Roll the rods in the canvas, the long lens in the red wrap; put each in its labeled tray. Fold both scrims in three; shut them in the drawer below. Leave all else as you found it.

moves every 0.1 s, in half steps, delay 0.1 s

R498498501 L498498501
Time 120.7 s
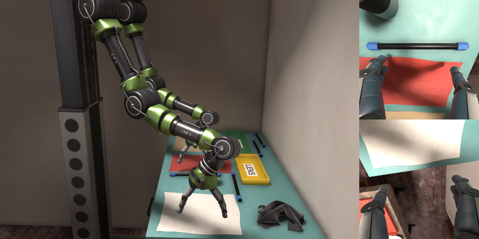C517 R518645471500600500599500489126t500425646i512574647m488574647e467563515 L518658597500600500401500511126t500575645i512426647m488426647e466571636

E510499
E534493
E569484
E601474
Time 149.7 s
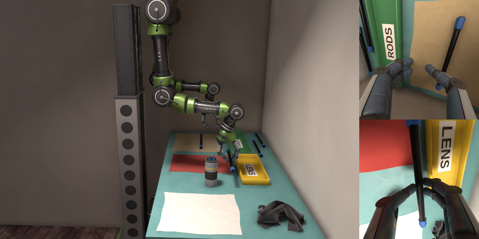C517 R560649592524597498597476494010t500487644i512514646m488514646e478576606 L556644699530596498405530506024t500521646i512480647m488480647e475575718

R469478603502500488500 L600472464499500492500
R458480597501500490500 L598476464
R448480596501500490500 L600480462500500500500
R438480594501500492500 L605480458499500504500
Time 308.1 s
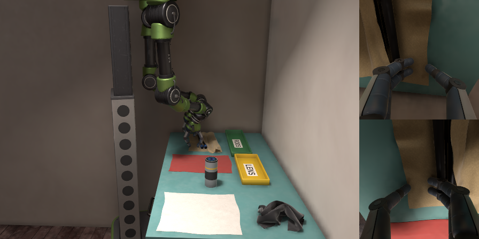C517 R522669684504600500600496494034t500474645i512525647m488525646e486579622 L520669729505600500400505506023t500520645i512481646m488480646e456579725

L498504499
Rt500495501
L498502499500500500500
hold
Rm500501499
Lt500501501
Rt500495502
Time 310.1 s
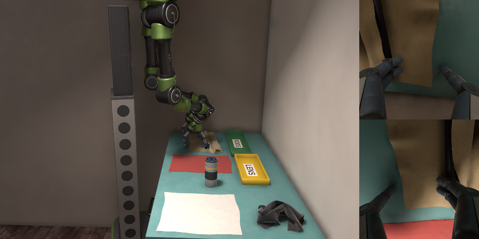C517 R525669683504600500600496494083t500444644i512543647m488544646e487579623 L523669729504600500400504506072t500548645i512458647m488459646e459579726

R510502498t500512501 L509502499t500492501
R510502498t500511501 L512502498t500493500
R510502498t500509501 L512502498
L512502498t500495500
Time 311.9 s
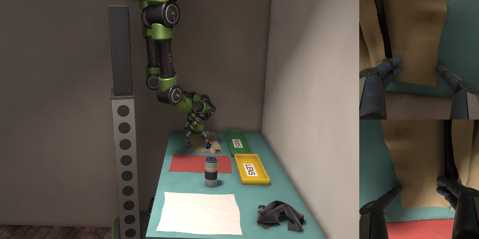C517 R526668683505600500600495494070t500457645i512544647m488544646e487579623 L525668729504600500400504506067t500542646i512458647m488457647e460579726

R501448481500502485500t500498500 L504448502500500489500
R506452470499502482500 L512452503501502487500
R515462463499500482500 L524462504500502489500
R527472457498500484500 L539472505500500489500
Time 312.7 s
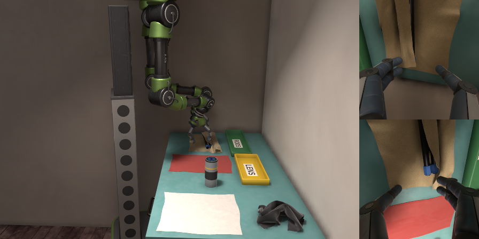C517 R535657671522598499597478494071t500455645i512544647m488544646e478579614 L537657731515599499401515506067t500543646i512458647m488458646e462579726

R546496457499500487500 L557500504
R547498459497500486500 L557502504502500496500
R544500467498500488500 L550502504
R538500477499500491500 L540504502
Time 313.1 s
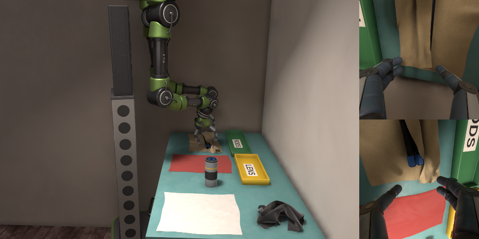C517 R543657664529596498596471494071t500455645i512544647m488544646e476579613 L547657731517599499402517506067t500543646i512458647m488458646e471578726

R526500485 L526504500
R512498492500500496500
R502498496499500497500
L498498499
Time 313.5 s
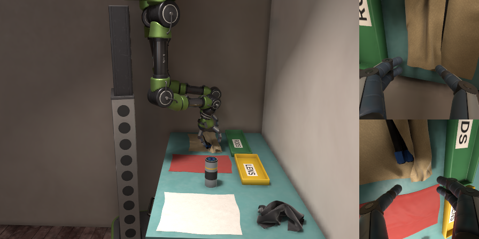C517 R546657662531595498595469494071t500455645i512544647m488544646e477579614 L550658731517598499402517506067t500543646i512458647m488458646e474578726

hold
R498500499
R501500498
R505500498 L500500500
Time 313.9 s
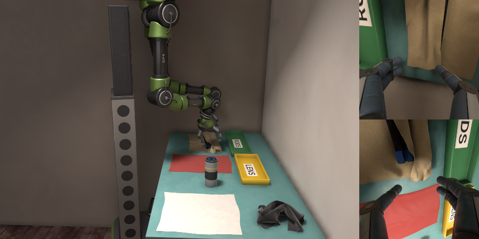C517 R546657662532595498595468494071t500455645i512544647m488544646e477579614 L550658731517598499402517506067t500543646i512458647m488458646e474578726

R513502495 L500502500
R523504492 L499504502498500499500
R532508490 L501506503
R534512491499500502500 L501508503
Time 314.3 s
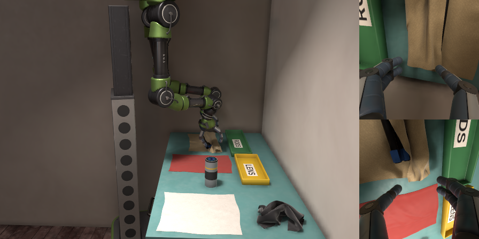C517 R550657661531595498595469494071t500455645i512544647m488544646e478579615 L550659732518598499402518506067t500543646i512458647m488458646e475578726

R532518492 L503508503
R525524493 L501508503
R520528493 L501508503
R513528495 L499506502
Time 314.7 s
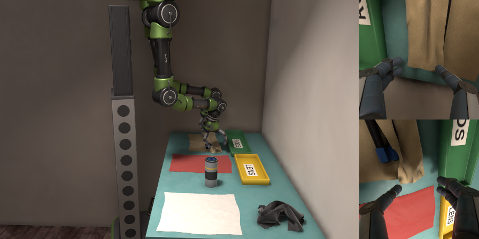C517 R555661660530595498595470494071t500455645i512544647m488544646e483579618 L551660732518598499402518506067t500543646i512458647m488458646e476578727

R508522497 L499504502
R504512500
hold
hold
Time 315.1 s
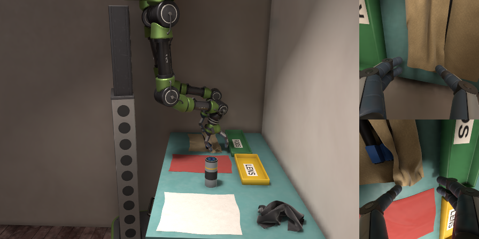C517 R556664660531595498595469494071t500455645i512544647m488544646e485579619 L551661733518598499402518506067t500543646i512458647m488458646e476578727

hold
L498500499
R496500498 L498502499
L498506499
L500506500
L500508500
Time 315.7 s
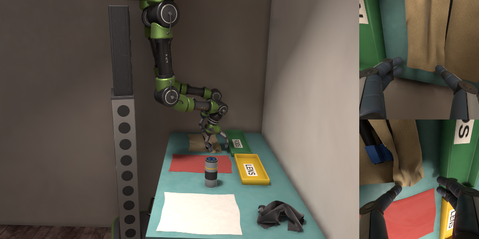C517 R556664660531595498595469494071t500455645i512544647m488544646e484579619 L551662733518598499402518506067t500543646i512458647m488458646e476578727

hold
L498504499
L498502499
hold
Lt500501500
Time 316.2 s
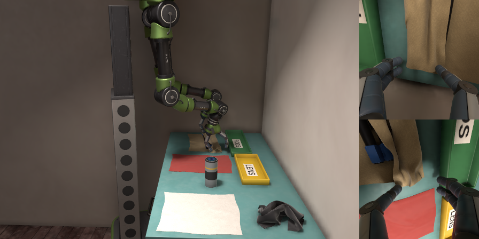C517 R556664660531595498595469494071t500455645i512544647m488544646e484579619 L551663733517598499402517506067t500542646i512458647m488458646e477578727

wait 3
R500500500
R500502500 Lt500501499
R498504499
R498506499 Lt500502500
R498506499
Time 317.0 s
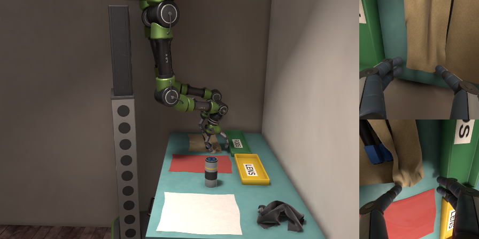C517 R556665660531595498595469494071t500455645i512544647m488544646e485579619 L551663733517598499402517506068t500543645i512458647m488458646e477578727

R498506499
R498506499 L498502499
R498506499
R498506499 Lt500501500
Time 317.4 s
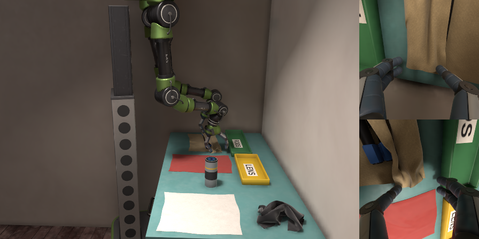C517 R556666660531595498595469494071t500455645i512544647m488544646e485579619 L551663733517598499402517506068t500543645i512458647m488458646e477577727

R500498500 L498500499
R500498500
hold
Rt500499500 Lt500501501
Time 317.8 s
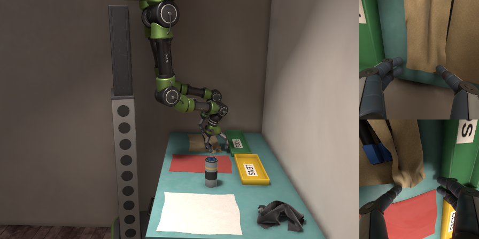C517 R556666660530595498595470494071t500455645i512544647m488544646e485579619 L551663732517598499402517506068t500543645i512458647m488458646e477578727

hold
Lt500500501
R496500500t500499501
R492500499
R486502496 Lt500501500
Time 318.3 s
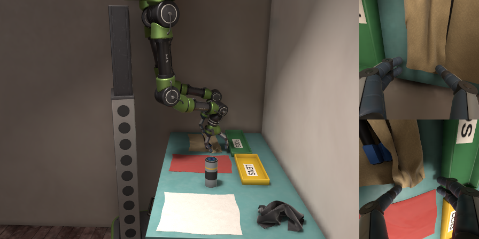C517 R556666660531595498595469494071t500456646i512544647m488544646e485579619 L551663732517598499402517506068t500543646i512458647m488458646e477578727

R484502498t500498500
R482504497
R482504497t500497500
R482504497t500496500
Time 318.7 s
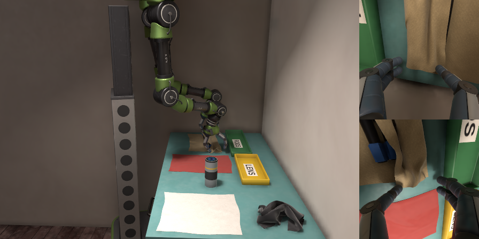C517 R554666659530595498595470494070t500457646i512544647m488544646e483579618 L551663732517598499402517506068t500543646i512458647m488458646e477578727

R482504497 Lt500501499
R480506496t500495500
R480506496
R480506496t500494500 Lt500501500
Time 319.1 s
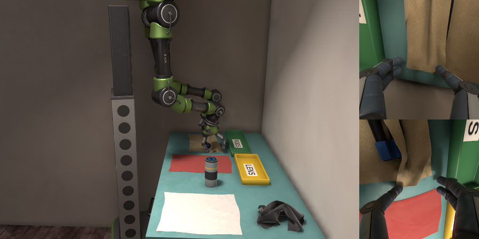C517 R551666659530595498595470494069t500457646i512544647m488544646e481579617 L551663733517598499402517506068t500543645i512458647m488458646e477578727

R481506494
R483506495t500493500 L498502499
hold
Rt500492499 Lt500501501
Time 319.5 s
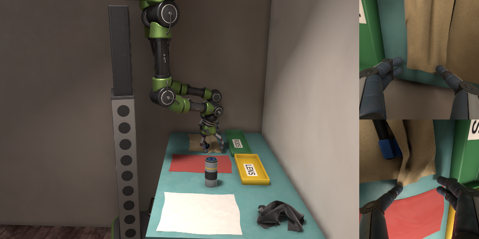C517 R549666659530595498595470494070t500457646i512544647m488544646e479579616 L551663732517598499402518506068t500543645i512458647m488458646e477578727

L500500500
Rt500492500
Rt500492500
Rt500500501i500497500m500496500 L498502499
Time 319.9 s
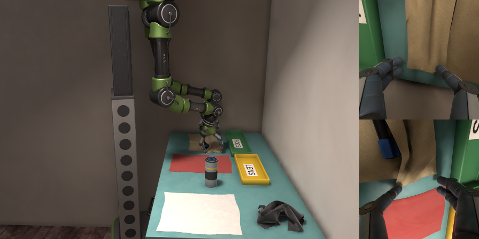C517 R549666659530595498595470494071t500456645i512544647m488544646e479579616 L551663733517598499402517506068t500543646i512458647m488458646e477577727

R494506500501498503500t500512501i500488500m500488500
R492508499500498504500t500512501i500488500m500488500
R492510499501498507500t500512500i500488500m500488500
R494508500501500509500t500508500i500492500 L498500499
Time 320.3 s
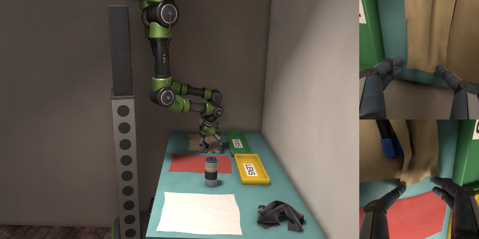C517 R548667659527596499596473495048t500467645i512532647m488532646e480579616 L551663732517598499402517506068t500543646i512458647m488458646e477578727

R493508501500500511500t500506499i500495499
R493506501500500511500t500502500i500498500 L498502499
R493506501502500512500t500503500i500495500m500495500
R492506499502500512500t500505499i500495499m500495499
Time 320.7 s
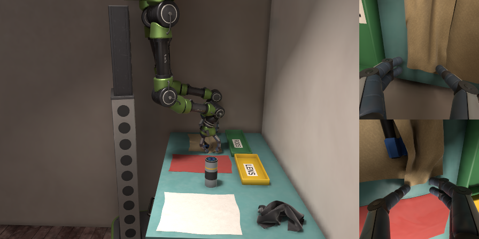C517 R546668659521598499598479494036t500474645i512527646m488528646e482579618 L551663732517598499402517506068t500543646i512458647m488458646e477578727

R492506499502500512500t500500501i500498500m500498500
R491504501502500512500t500504499i500496499m500497499
R493504501499500513500t500509497i500492498m500492498
R493504501499500513500t500511496i500489497m500489497
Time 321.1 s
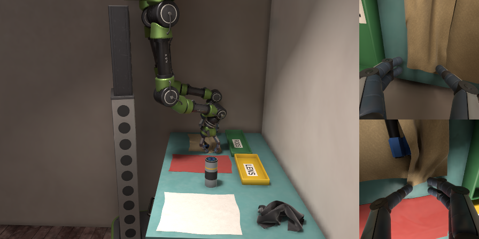C517 R545669659514599500599486494024t500481643i512522645m488522645e485579619 L551663732517598499402517506068t500543646i512458647m488458646e477578727

R496504500499500513500t500507499i500493499m500493499
R496502498502500512500t500501501i500498500m500498500
R498502499502500512500t500497503i500501502m500501502
R498502499502500512500 Lt500500499
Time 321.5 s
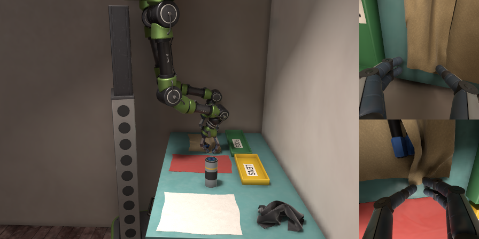C517 R545670659507600500600493494013t500486643i512516645m488516645e488579621 L551663732517599499402517506068t500543646i512458647m488458646e477578727

Rt500497502i500502501m500501501
R498500499500500504500i500501501
R498502499 Lt500501500
Rt500497501i500502501
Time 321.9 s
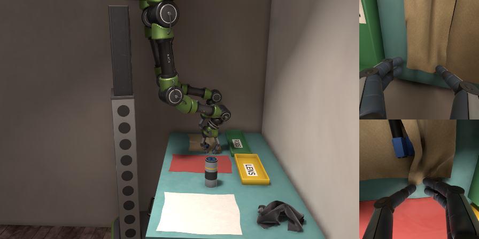C517 R545669659503600500600497494014t500485644i512516645m488517646e490579621 L551663732517598499402517506068t500543645i512458647m488458646e477578727

Rm500501501 Lt500501501
hold
hold
Rt500497501 L500502500
R496504498
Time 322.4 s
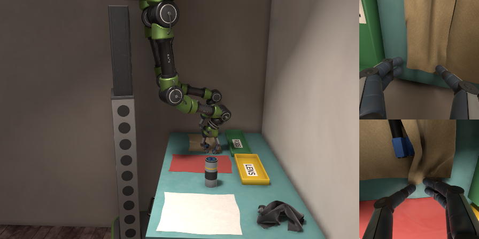C517 R545669659503600500600497494015t500485644i512516645m488518647e490579621 L551663732517598499402517506068t500543645i512458647m488458646e477578727

hold
L498500499
hold
L498502499
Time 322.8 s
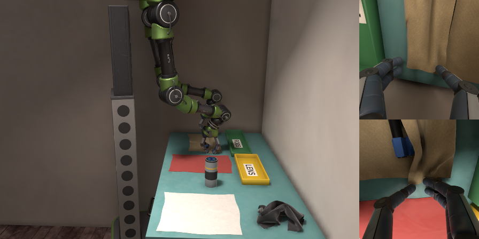C517 R545669659503600500600497494015t500485644i512516645m488518647e490579621 L551663732517598499402517506068t500543645i512458647m488458646e477577727

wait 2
Rt500498501i500502501m500499500
R500504500t500505499i500497499m500494498
R502506501t500513495i500490497m500488496
R504504500t500519491i500485494m500483493
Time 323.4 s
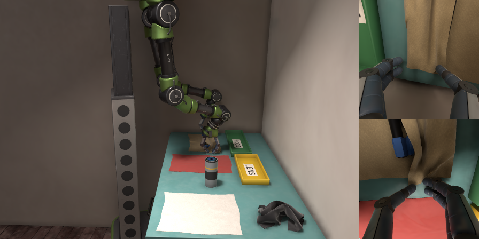C517 R545670659503600500600497494007t500490643i512513644m488513645e490579622 L551663732517598499402517506068t500543645i512458647m488458646e477578727

R504502500t500516492i500486495
R504502500t500510496i500490497m500491497 L498500499
R506502500m500493498
R506504500i500492497m500492497
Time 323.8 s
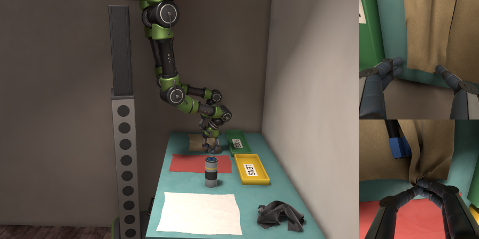C517 R546670659503600500600497494000t500499639i512505642m488505642e491578622 L551663732517599499402517506068t500543645i512458647m488458646e477578727

R506504500t500509496i500491497m500491497 L500502500
R506504500
R506504500
R506504500t500510495i500492497m500492496
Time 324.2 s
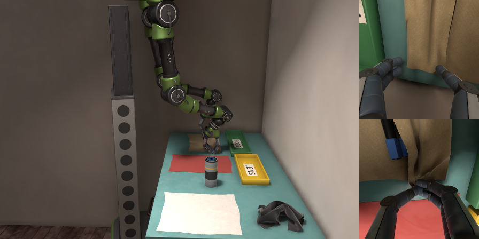C517 R547670659503600500600497494000t500499640i512503642m488503643e493578623 L551663732517598499402517506068t500543645i512458647m488458646e477577727

R506504500m500492496
Ri500492497
hold
hold
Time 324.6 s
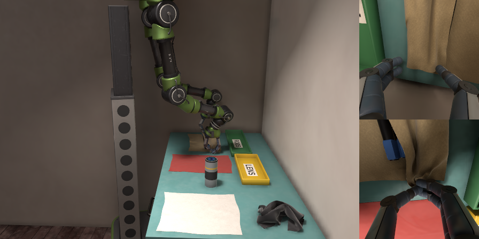C517 R548670659503600500600497494000t500499640i512502642m488503643e493578623 L551663732517599499402517506068t500543645i512458647m488458646e477577727

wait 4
R500498500
R500496500
R499490502
R497484501t500511495i500491496m500491496
R497478503499500497500
